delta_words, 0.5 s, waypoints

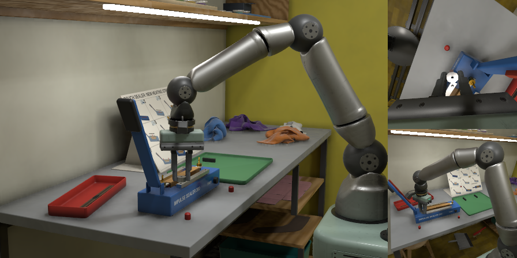R -31 350 1334, 0 100 0, -99 0 -14, 23. Camera 452, 0 17 99, 100 -1 0

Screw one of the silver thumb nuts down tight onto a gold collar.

R left 45 up 23 away 22 ccw 22 close 23
